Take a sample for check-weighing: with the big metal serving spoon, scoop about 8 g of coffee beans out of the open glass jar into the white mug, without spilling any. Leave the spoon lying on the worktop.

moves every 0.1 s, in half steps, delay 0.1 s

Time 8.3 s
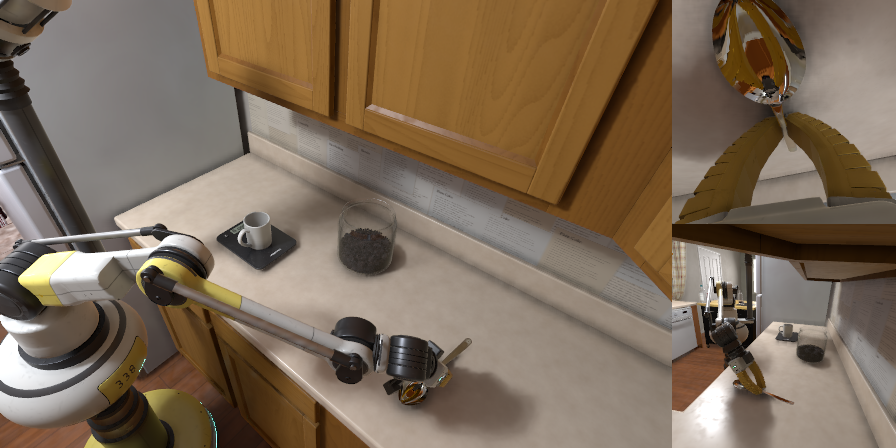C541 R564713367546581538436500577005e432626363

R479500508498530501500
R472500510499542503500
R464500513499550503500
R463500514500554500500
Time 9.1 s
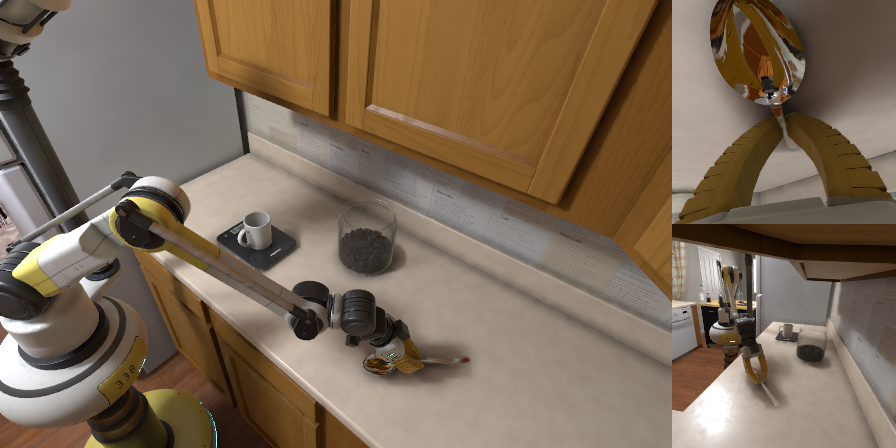C541 R551713372559580502497500600004e424604374

R463500514501556502500
R463500514500556500500
R463500514498558501500
R463500514499558503500
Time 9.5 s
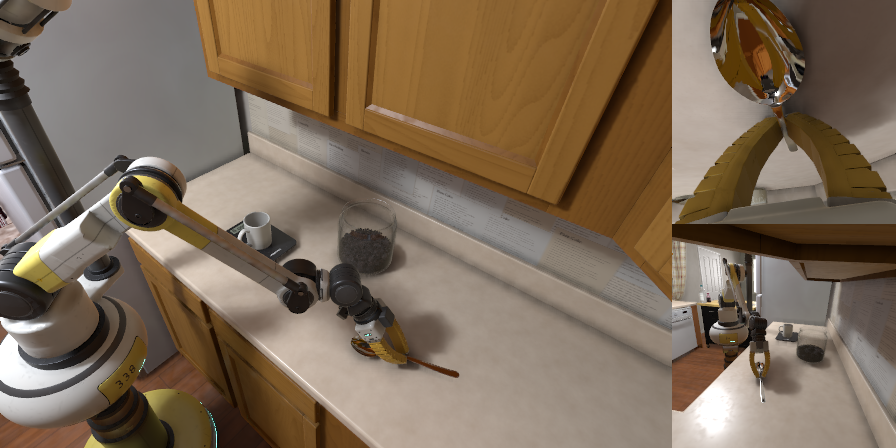C541 R543713375556580479536499593004e421599383

R463500514501560502500
R463500514501558502500
R463500516499558503500
R463500516499558503500
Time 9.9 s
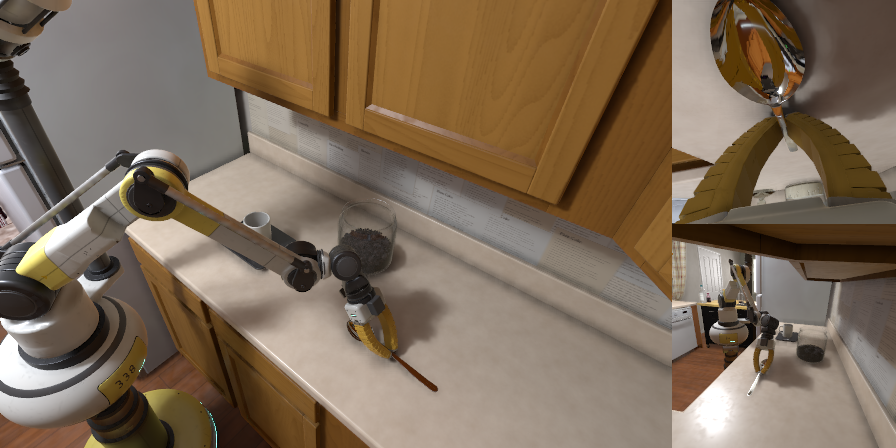C541 R535713378542581458571499570004e421600391

R464502513500558500500
R463502514500558500500
R463500514501556502500
R464500513501556502500
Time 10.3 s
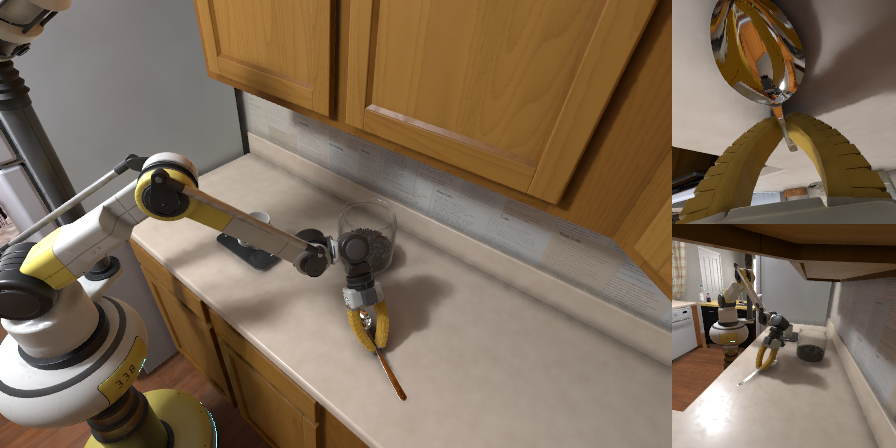C541 R527713381522581445593499536004e423605397

R466500513501554502500
R470500511501548502524
R476500509501536502500
R485500506500522500500
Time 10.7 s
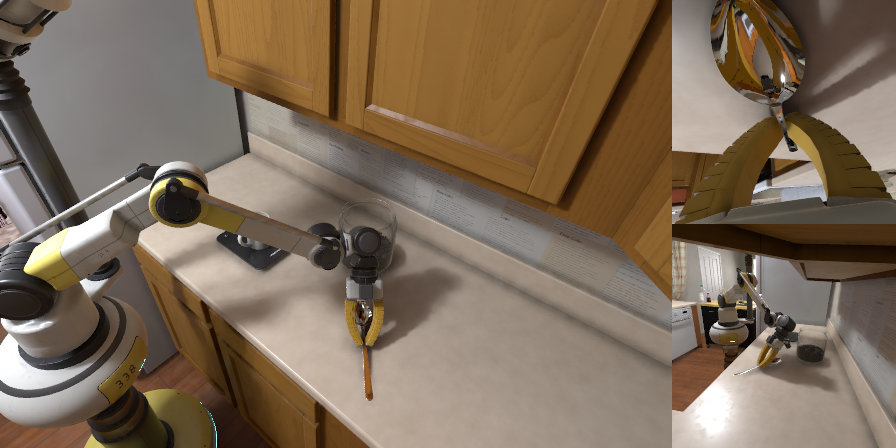C541 R520713383500581441600500499005e426611399

R493500503500512500500
hold
hold
hold
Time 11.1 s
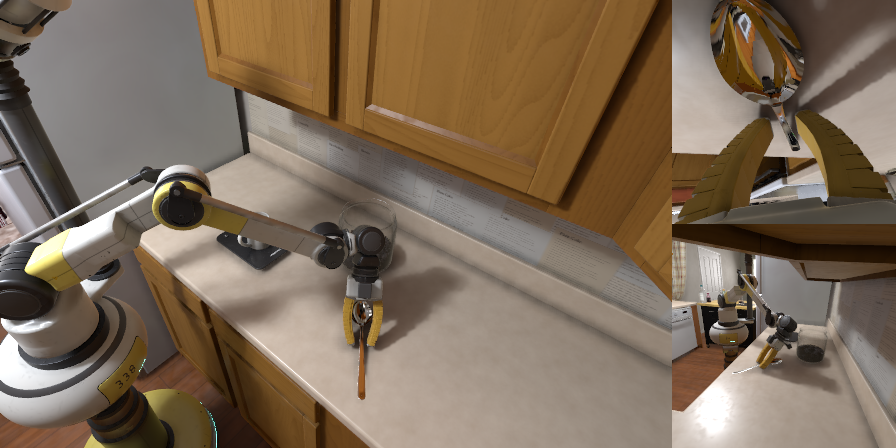C541 R519713384495581441600500491030e427613400

hold
R500502500506500500500
R500502500515498499500
R501500497527498498500
R501500497540498498500
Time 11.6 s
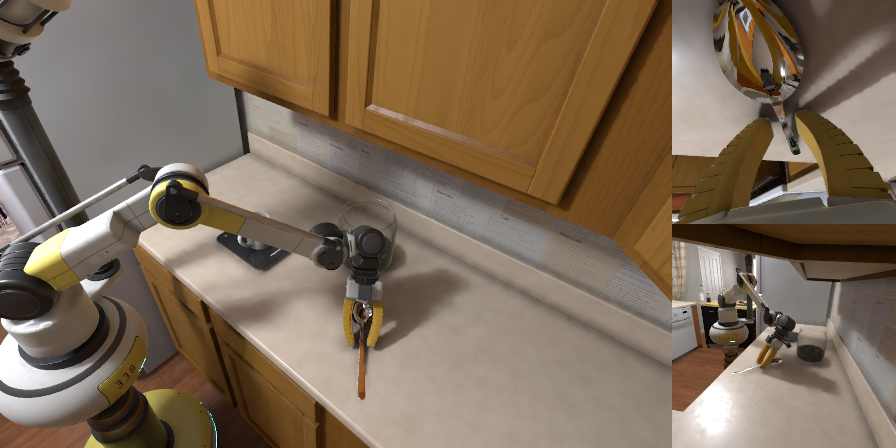C541 R519713384496585447600500492030e427612398

R501502497548498497500
R499502498552498496500
R499500498556498496500
R501498497556498496500
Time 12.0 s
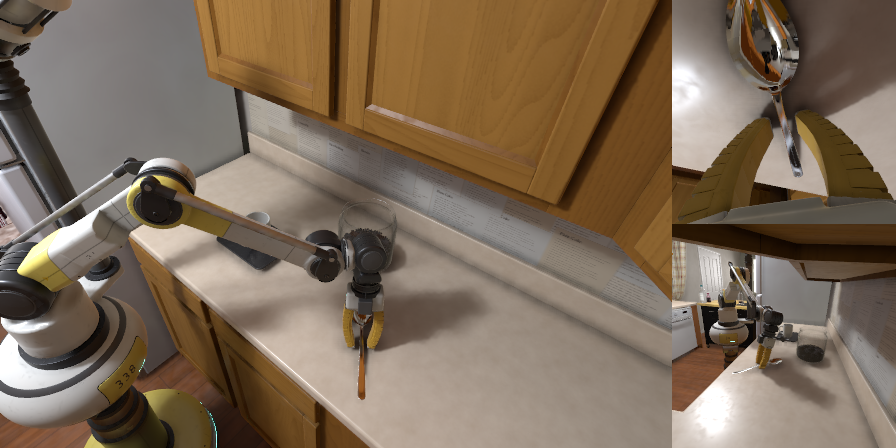C541 R519713383498598478600500494030e424604390

R501496497556500496500
R501498502556500496500
R500496500559500497500
R500496500557500498500
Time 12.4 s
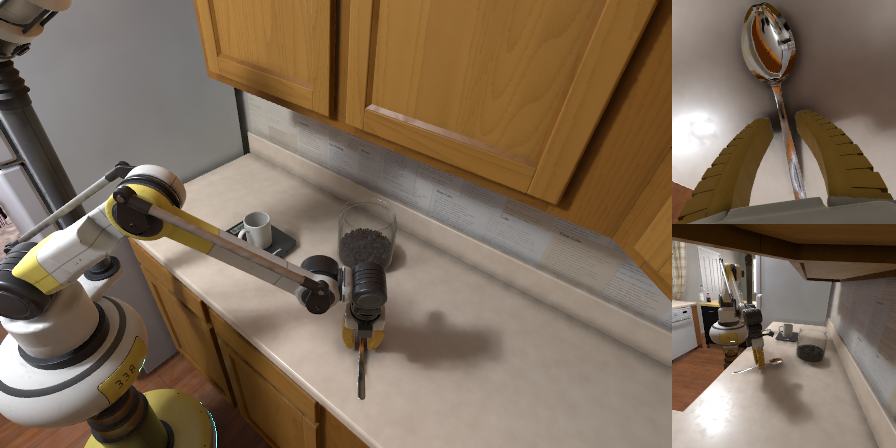C541 R519713383501598518600500494030e422600378

R500496500557500498500
R500498500554500497500
R502498499554500497500
R500498500554500497500
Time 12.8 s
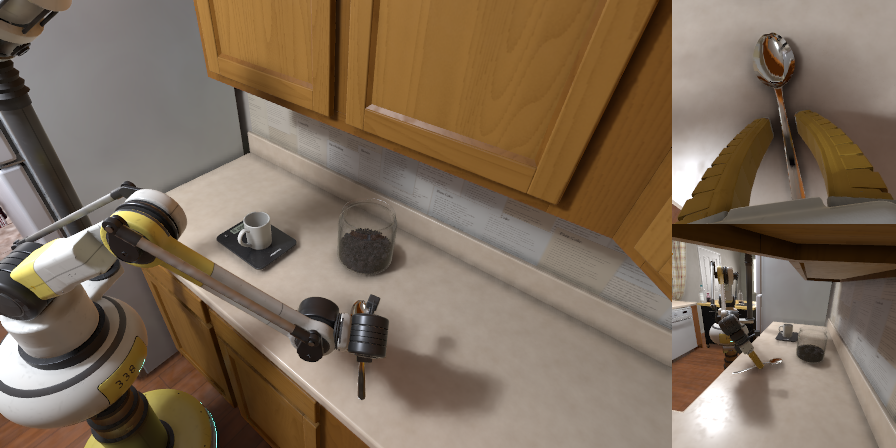C541 R519712383503584554600500494030e424605367

R500500500555500499500
R499500498552500497500
R500500500552500497500
R500500500548498497500
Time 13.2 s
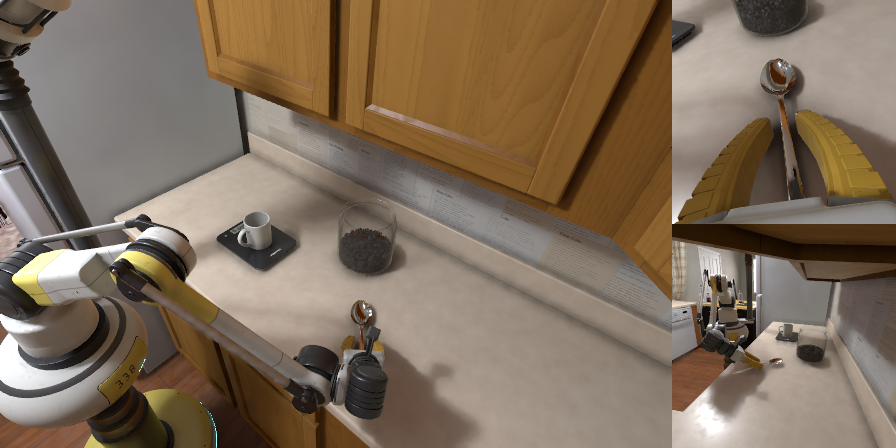C541 R519711384505558581600500494030e428617357

R500502500544498498500
R500502500538500499500
R499502498527500498500
R500502500517500500500
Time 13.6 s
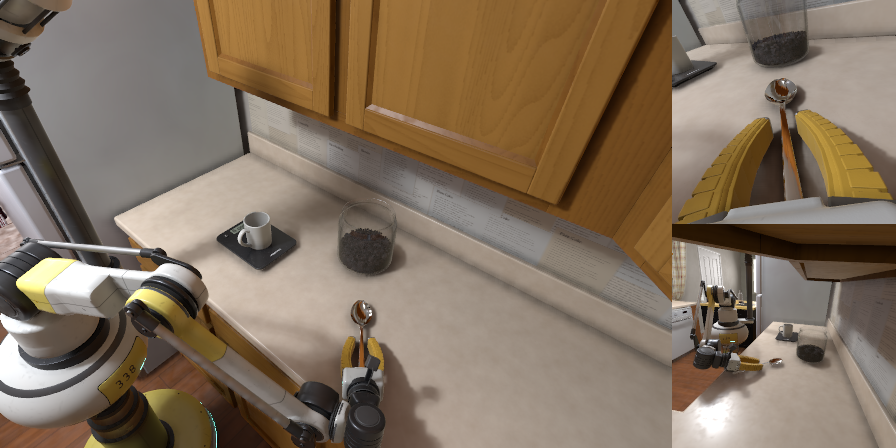C541 R519712383506532595600500494030e431632351

R500502500509500501500
hold
hold
hold
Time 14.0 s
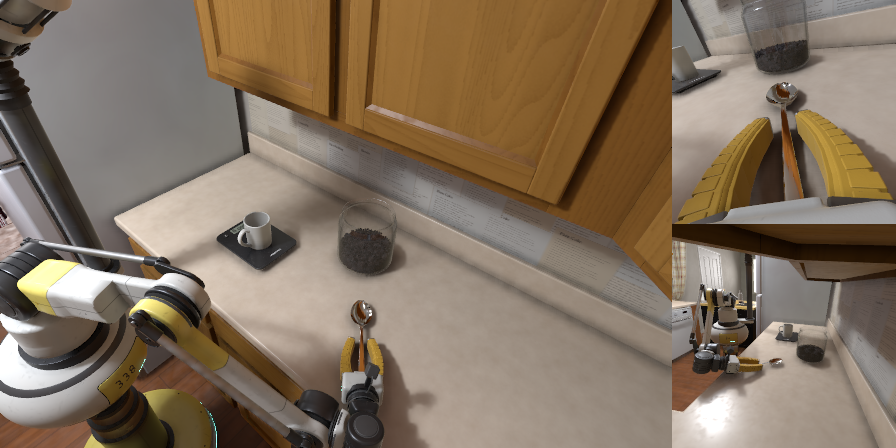C541 R519712383506526596600500494030e432637350

hold
R501502504
R504504505
R503506503
R500506500
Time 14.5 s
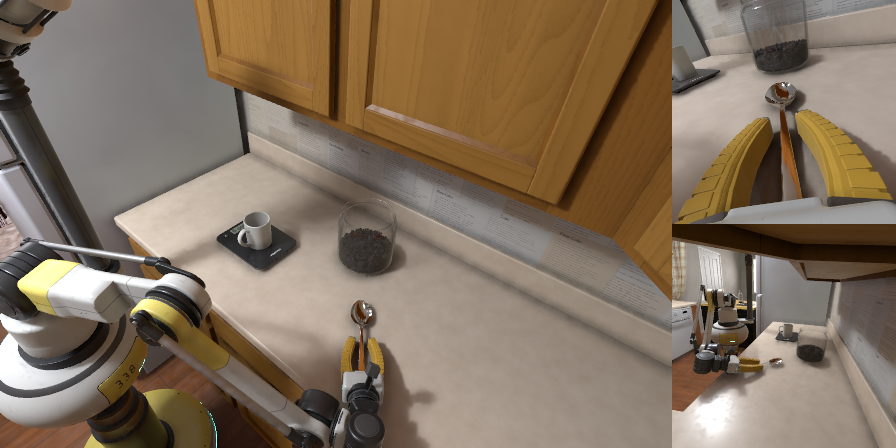C541 R520712384505526596600500494030e432637350

R500500500
hold
hold
hold
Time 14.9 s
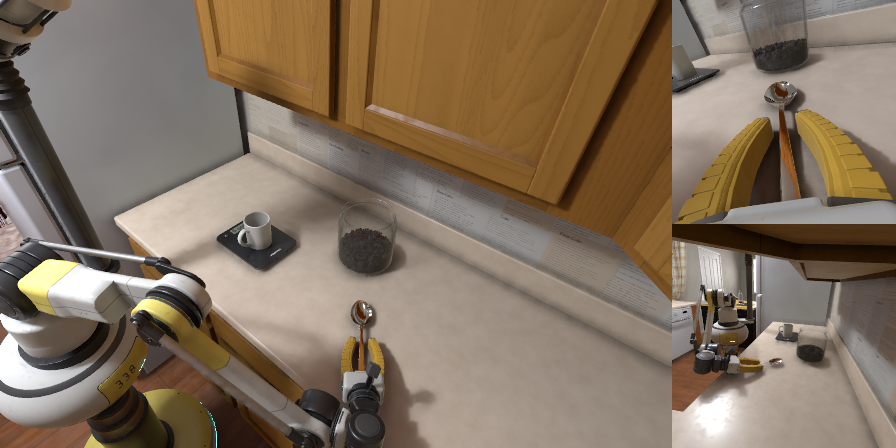C541 R520713384505527596600500494030e432637350

hold
hold
R500500500500500500469
hold
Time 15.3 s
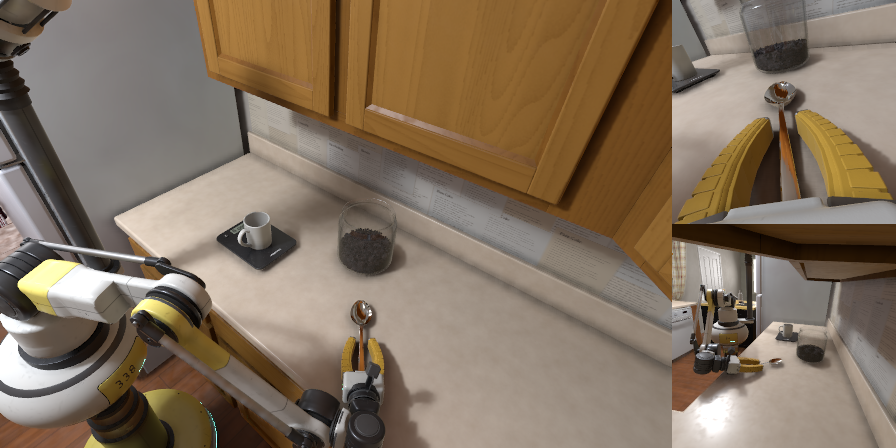C541 R520712384505527596600500494030e432637350

hold
hold
hold
hold
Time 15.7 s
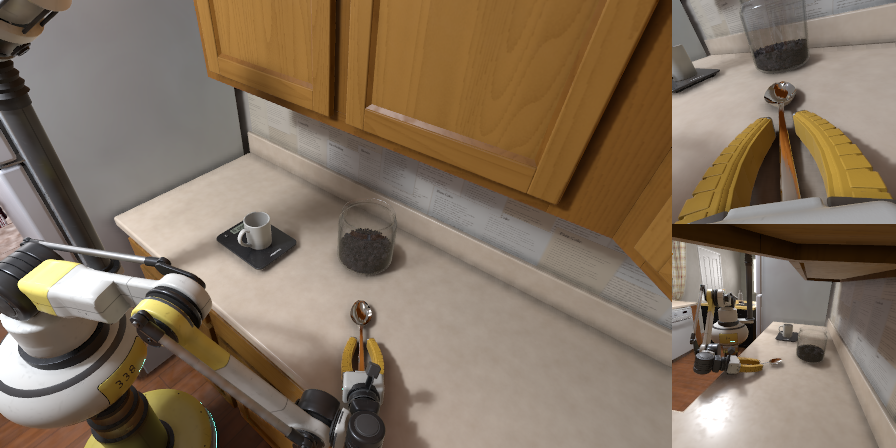C541 R520712384505527596600500494014e432637350

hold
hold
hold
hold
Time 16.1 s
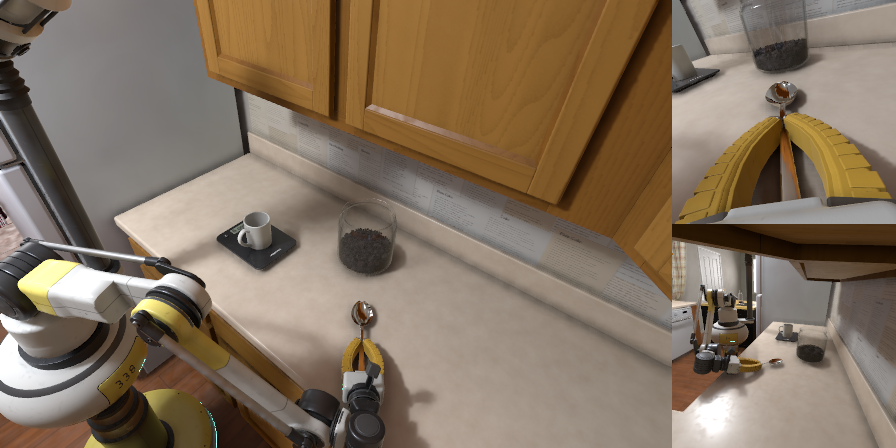C541 R520713384505527596600500494002e432637350

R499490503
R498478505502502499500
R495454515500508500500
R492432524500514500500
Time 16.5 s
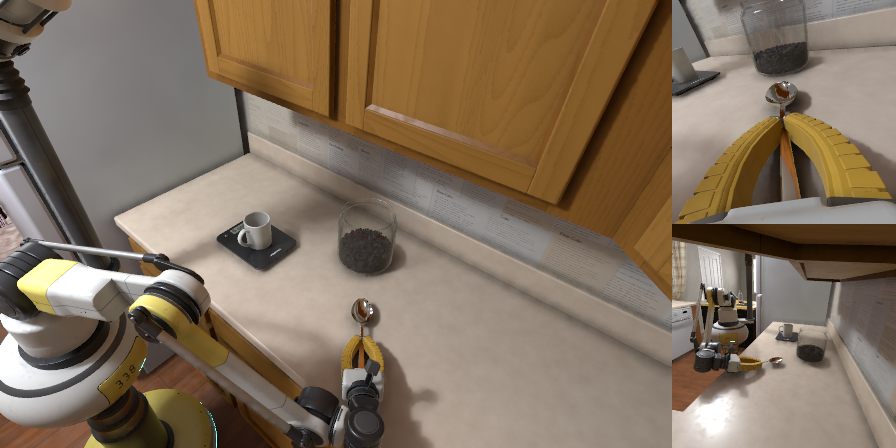C541 R519709385507526596600500493001e432635351

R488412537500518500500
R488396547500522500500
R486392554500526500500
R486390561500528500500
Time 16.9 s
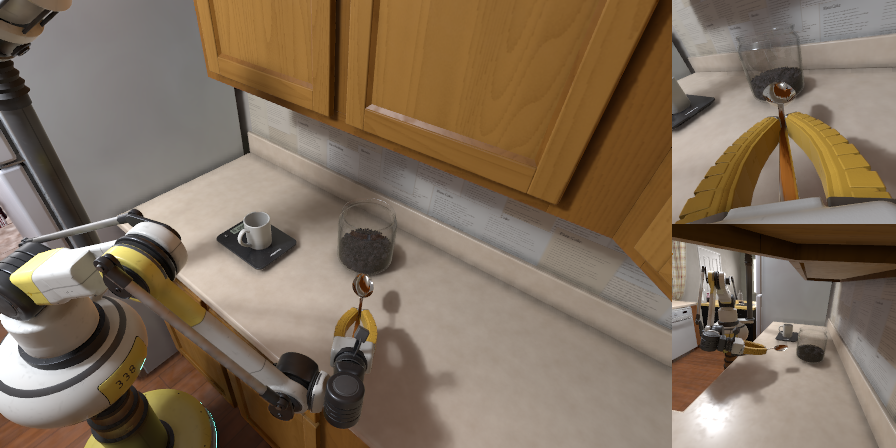C541 R517690393520528594598500479008e425612355

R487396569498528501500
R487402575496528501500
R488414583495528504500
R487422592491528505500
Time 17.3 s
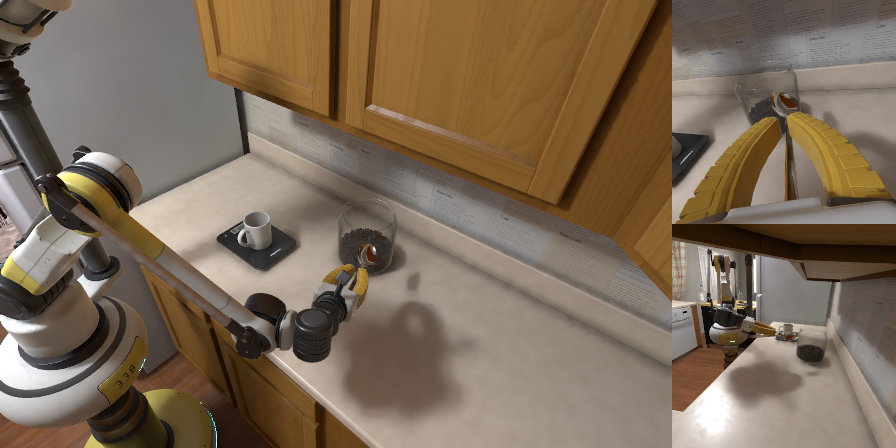C541 R515669408539531587591501459009e410588366

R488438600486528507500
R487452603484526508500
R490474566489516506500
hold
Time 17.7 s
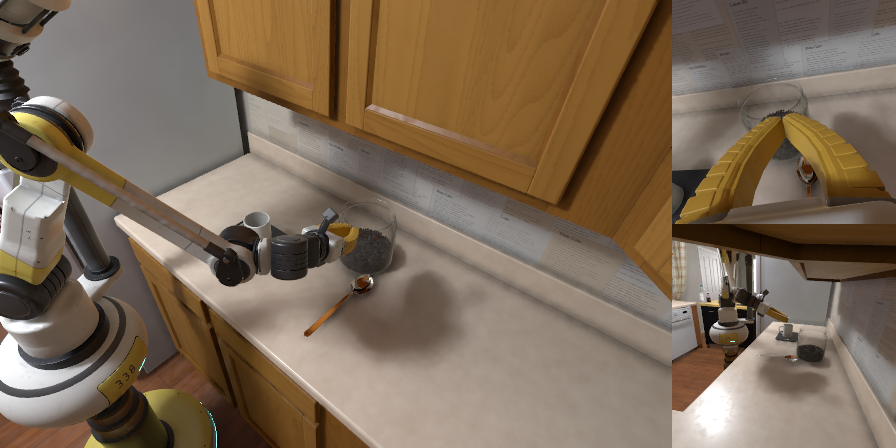C541 R512656429551542575582501443000e391572379

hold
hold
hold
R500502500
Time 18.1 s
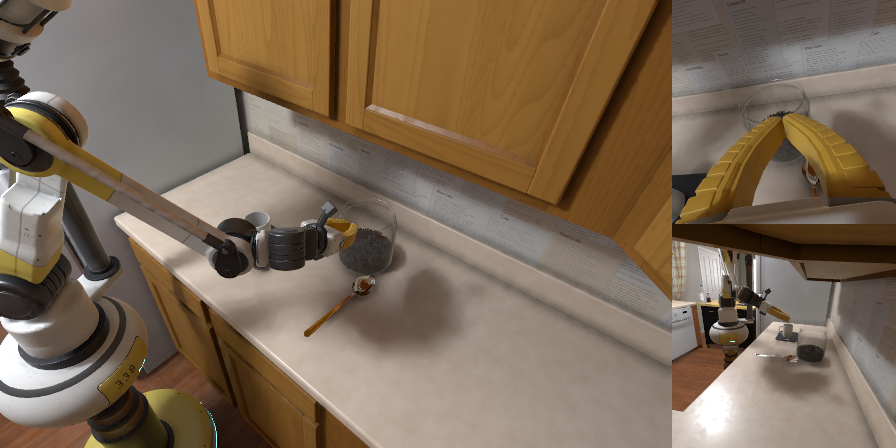C541 R512656429552542574582501442000e389571380

R500512500e500512500
R500528500e498530501
R500544500e500544500
R502554499e504548500
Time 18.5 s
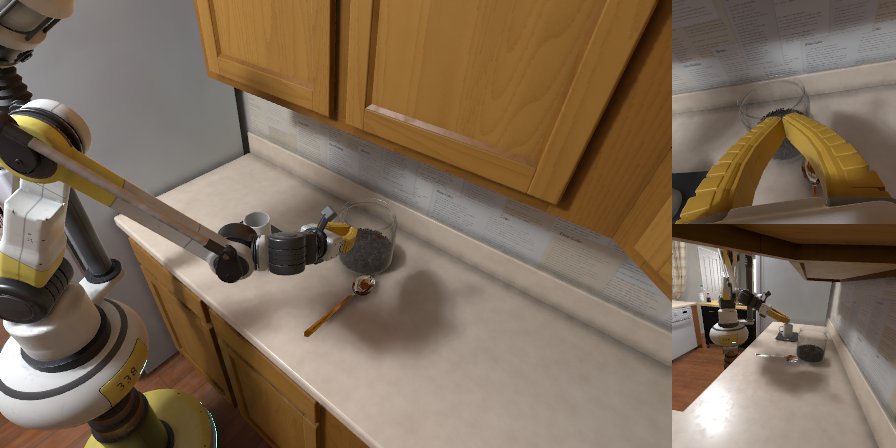C541 R512661429552542574582501442000e389574380

R500554500e506546500
R500546500e502542499
R500540500e498540501
R500536500e496540501
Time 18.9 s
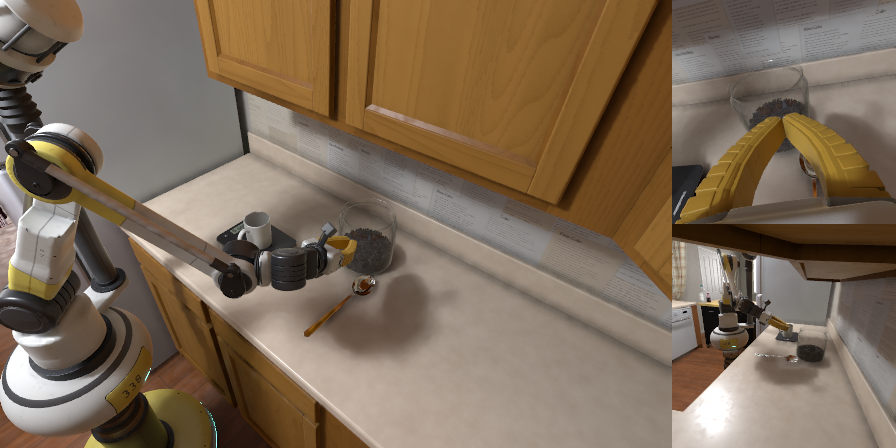C541 R512671429552542574582501442000e391583380

R500538500e496540500
R500534500e494538500
R500520500e492528501
hold
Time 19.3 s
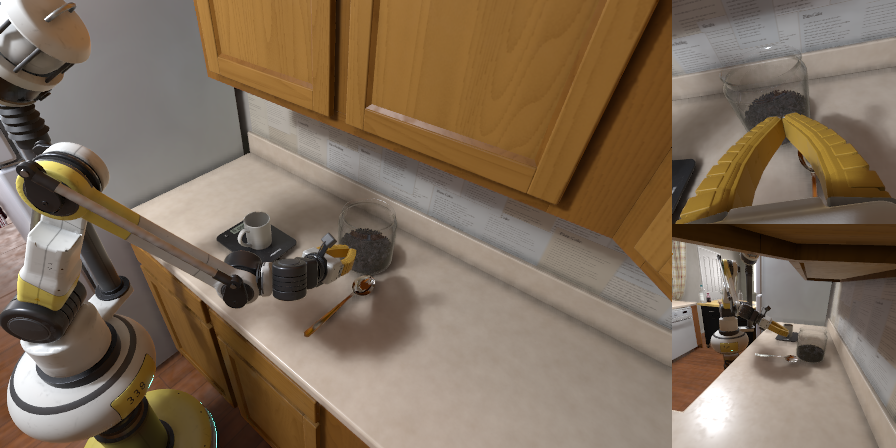C541 R512679429552542574582501442000e390592380

hold
hold
hold
R499502498500500500530
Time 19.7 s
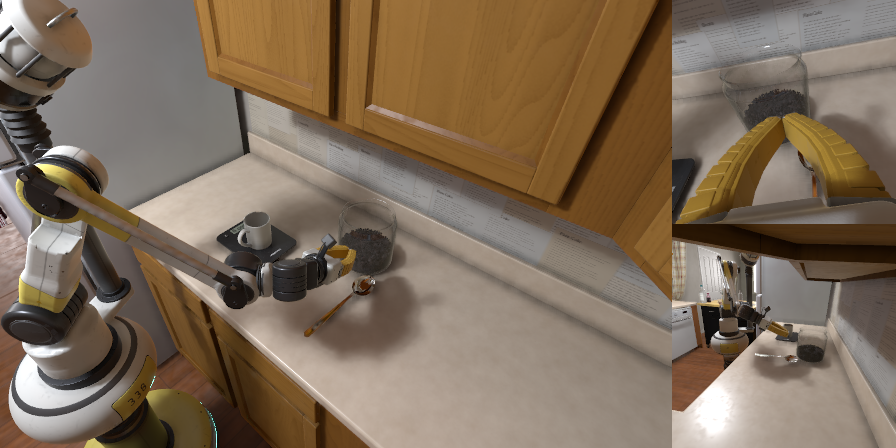C541 R512679429552542574582501442000e389593380

R494506489498502501500
R487514477496504501500
R476524458493508505500
R466534442492510507500
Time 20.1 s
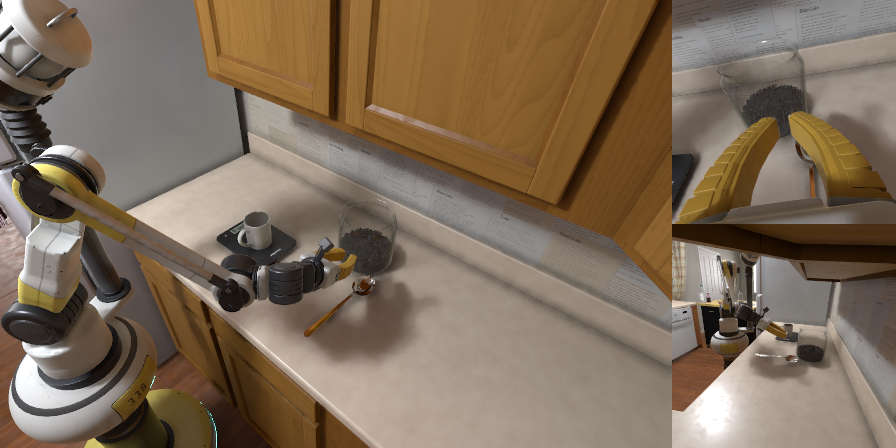C541 R510681426553544572580500441026e388593380

R455544425488512509500
R450550418488512509500
R452548422488512509500
R460540432488510509500
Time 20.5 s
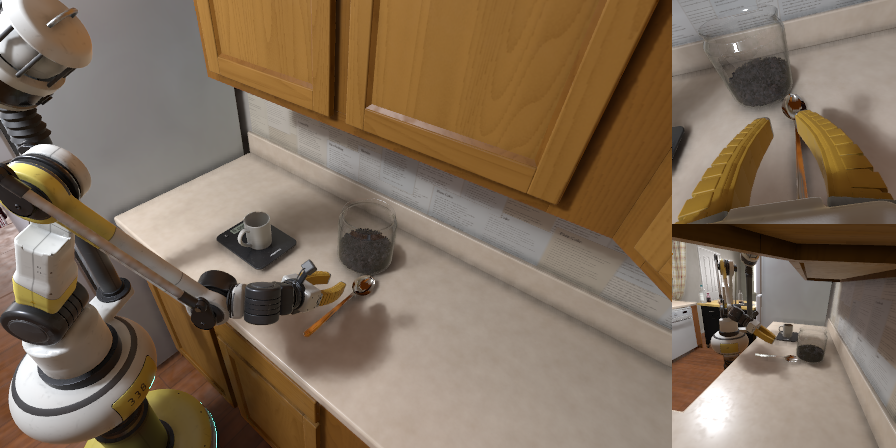C541 R501690410557551564575500434030e384591377

R470530449490508508500
R481520467494504507500
R493512486497502503500
hold
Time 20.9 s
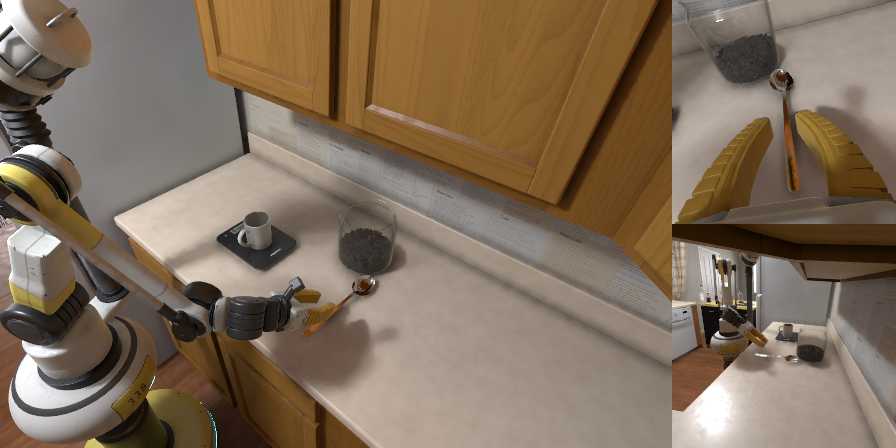C541 R495695401557557559572500430030e382590375

R500500500
hold
R501500502
R507506506503500497500
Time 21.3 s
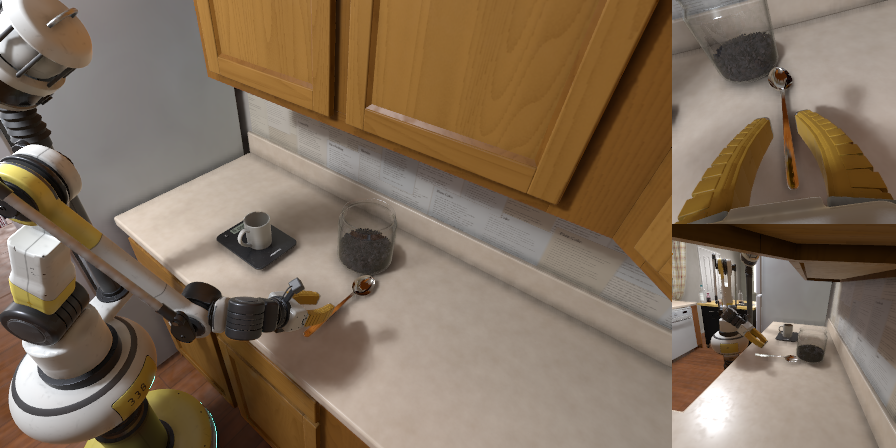C541 R495696400557557559571500430030e381590374

R514514514506500493500
R525528527511502489500
R534538539517502483500
R540544545520502480500
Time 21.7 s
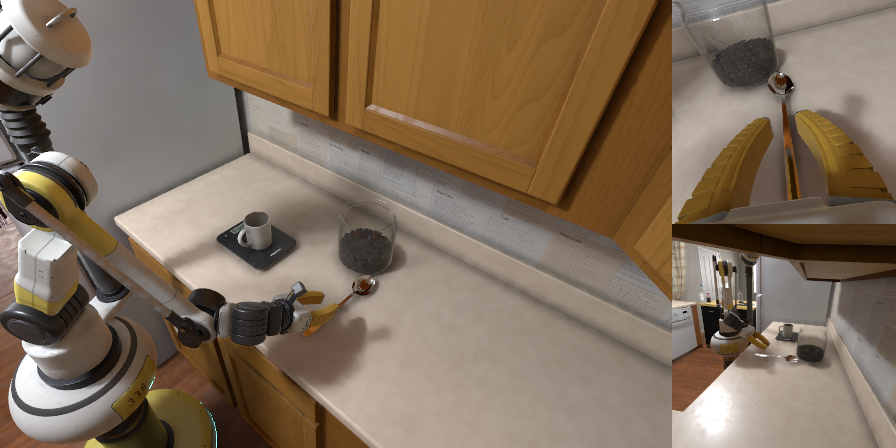C541 R499700405561550561571500429030e388592374

R540546543520502480500
R533542537519502482500
R523534528516500486500
R514522516509500490500
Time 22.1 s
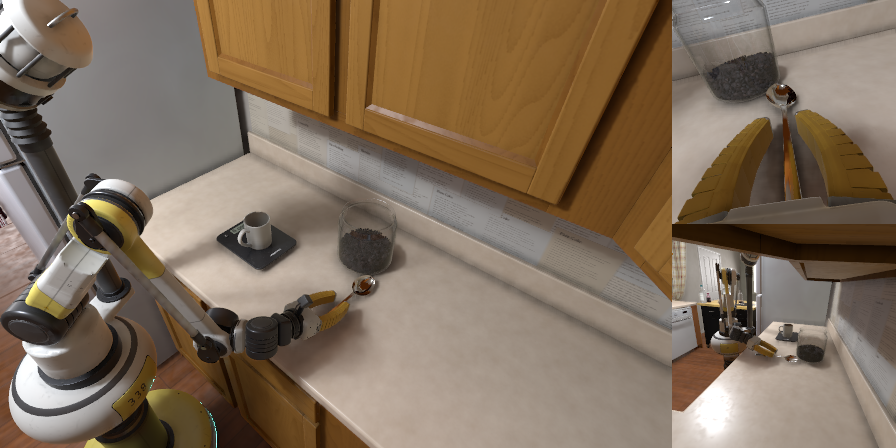C541 R506709413568531566570500428030e406605375

R507514508504500494500
hold
R500502500
hold
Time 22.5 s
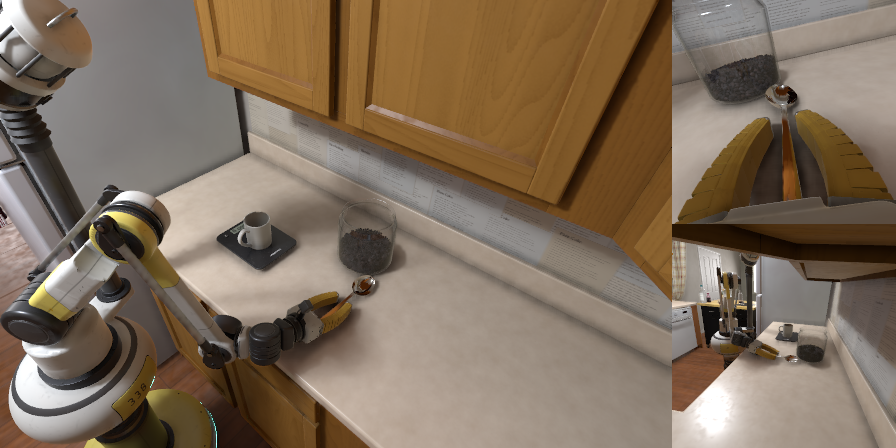C541 R508711415569526567570500428030e413612375

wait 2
R500504500
R500506500
R500506500
R500506500
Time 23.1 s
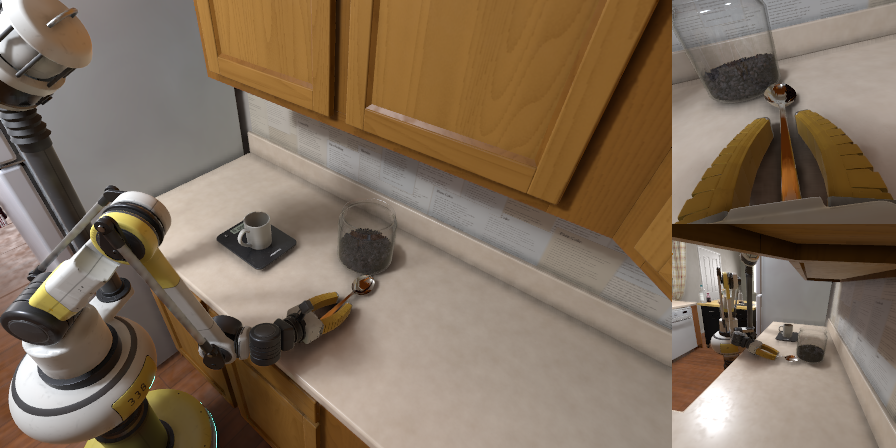C541 R508712415569527567570500428030e413612375

R500506500
R500506500
R500500500
hold
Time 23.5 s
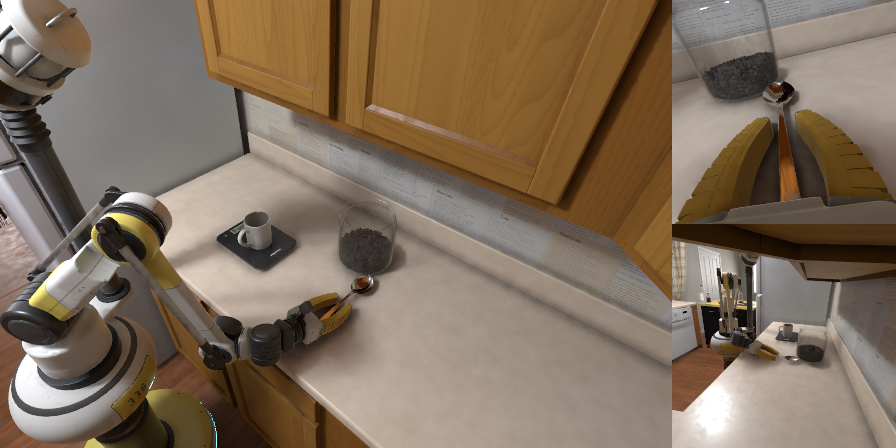C541 R508713415569527567570500428030e414612375

hold
hold
hold
hold
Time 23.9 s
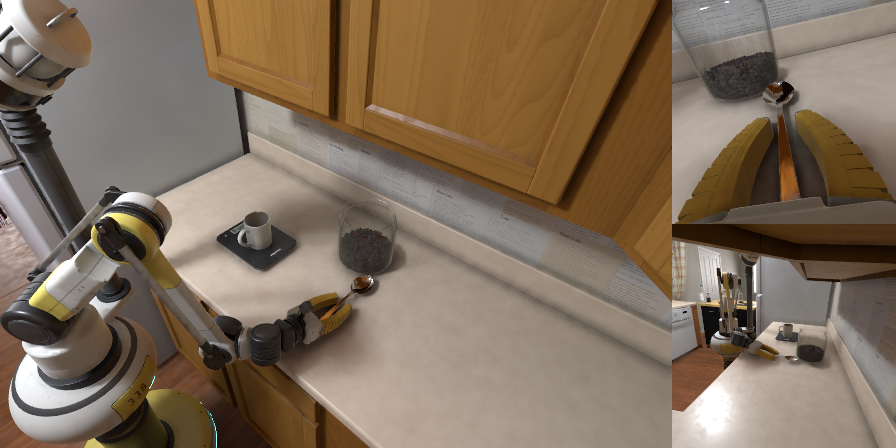C541 R508713415569527567570500428030e413612375

R500500500502500499469
hold
hold
hold
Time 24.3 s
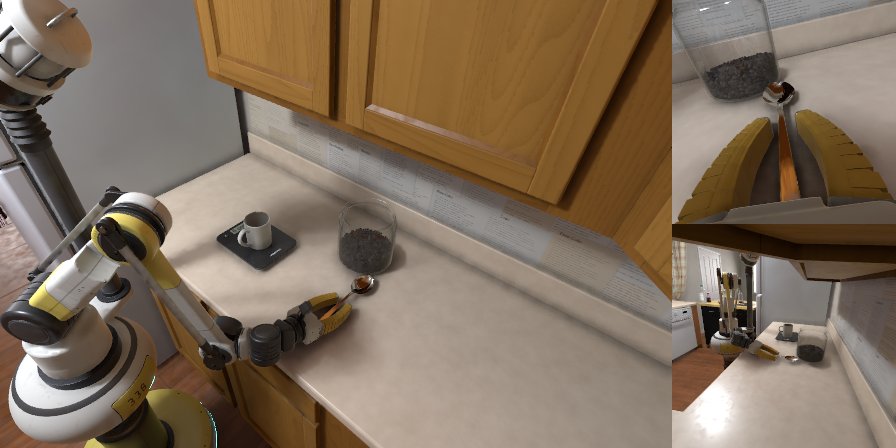C541 R508713415569527567570500428028e413612375

hold
hold
hold
hold
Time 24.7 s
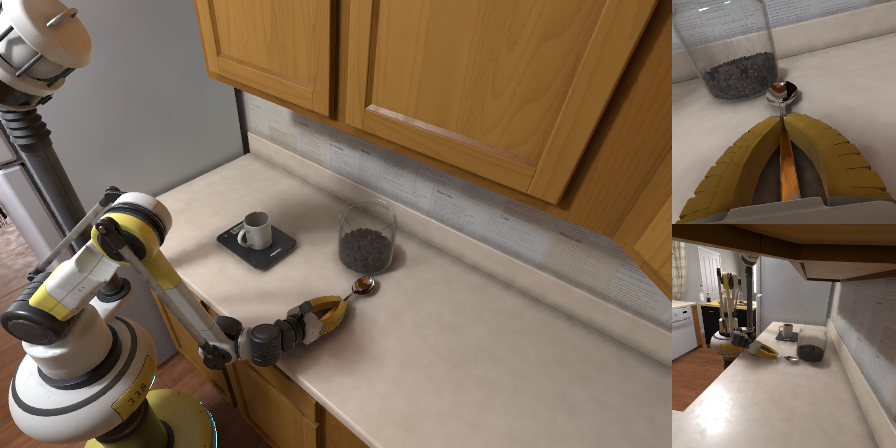C541 R508713415569527567570500428002e413612375

R501494497
R500486496
R500472489
R500460483
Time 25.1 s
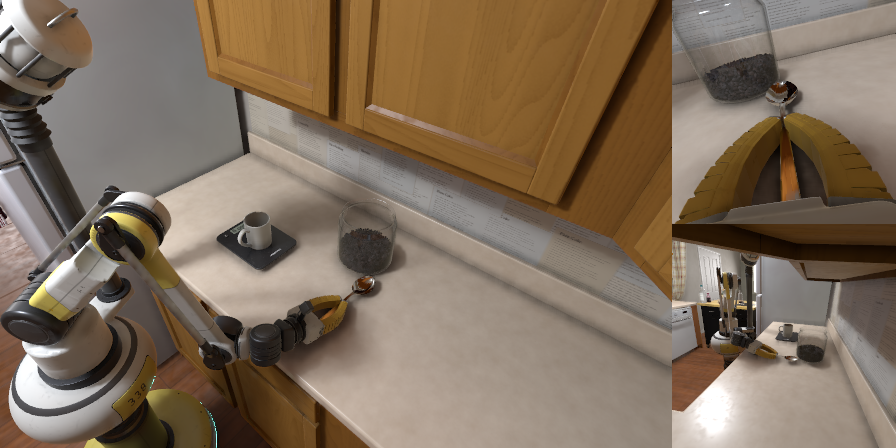C541 R508711414569527567570500428001e413612375

R499452479
R499452481
R499462485
R500476489
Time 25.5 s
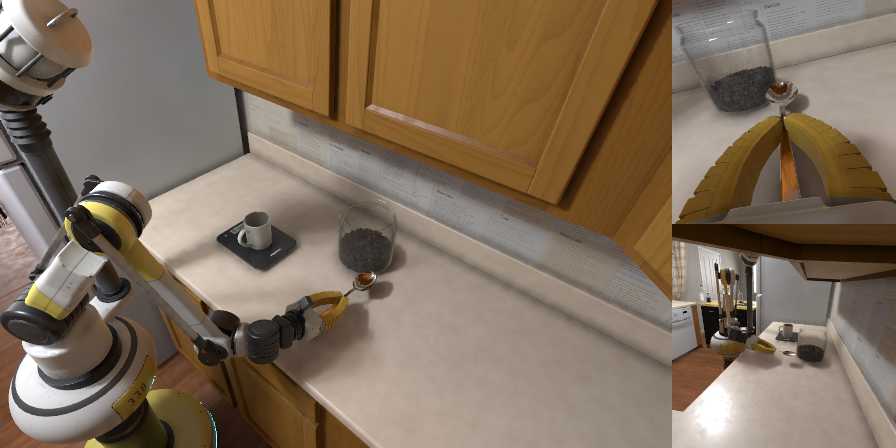C541 R508702410569527567570500428001e405605373

R502488493
hold
hold
hold
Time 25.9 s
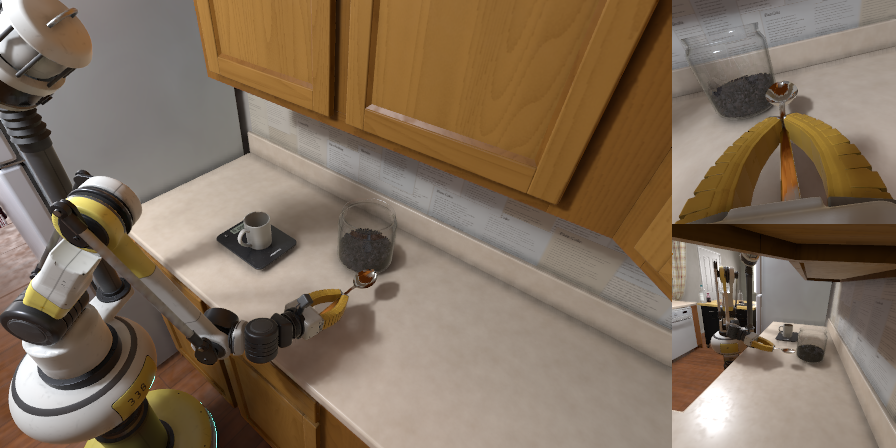C541 R508699409569526567570500428001e403603373

R500486500
R499470498500502500500
R497448499500504500500
R496426500500504500500
R495412504498504501500
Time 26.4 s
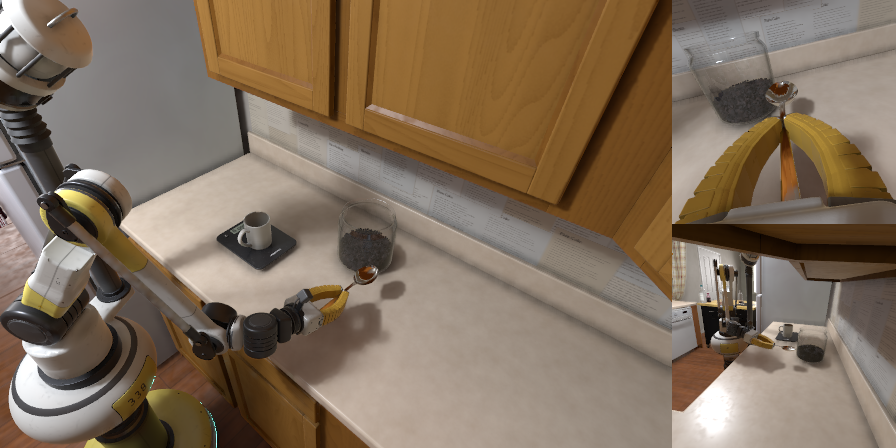C541 R508693409570527566569500427001e398599374

R496404508498502501500
R499404520499500503500
R499408532497496503500
R502418551493492505500
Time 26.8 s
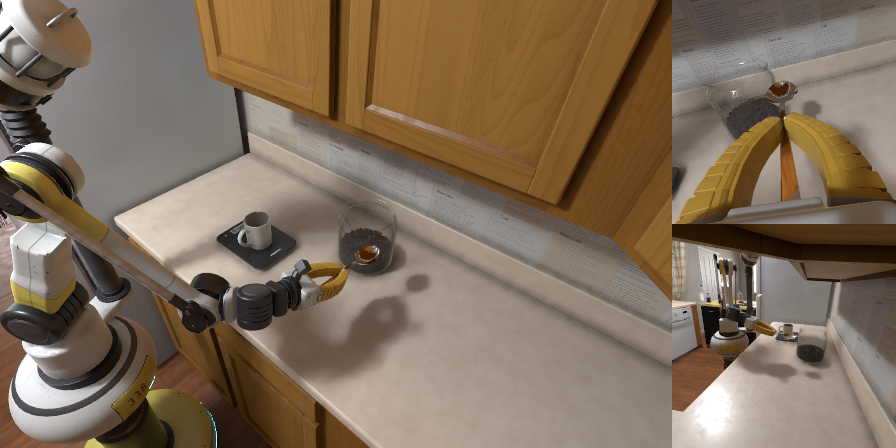C541 R507673410570531565568500427001e380589377

R505430564492490507500
R510448579489488511500
R513462587487486511500
R513474587487486511500
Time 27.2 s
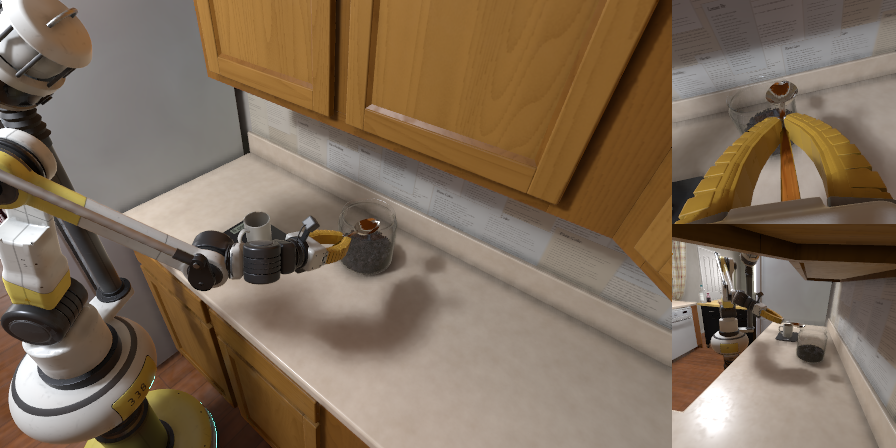C541 R508659423563540567573500432001e370585380

R512484579487488511500
R509492559490492508500
R506498540494494507500
R503500518
